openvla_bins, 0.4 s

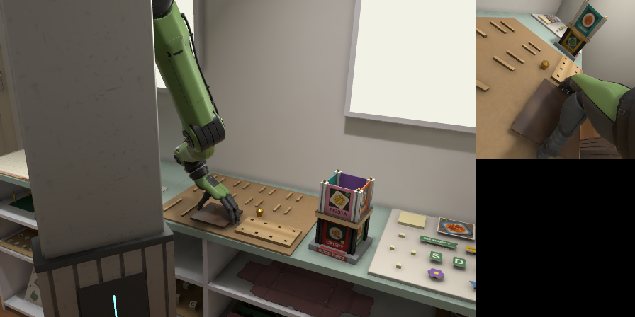R -64 181 1406, -2 94 35, 88 18 -44, 96, tips 15 -24 117, 21 115 119, 4 114 122, -12 114 118. Base. Camera 685, 1 -94 -35

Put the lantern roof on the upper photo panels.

128 128 128 128 128 128 255 127 133 129 128 122 131 128 128 127 128 128 128 128 128 128
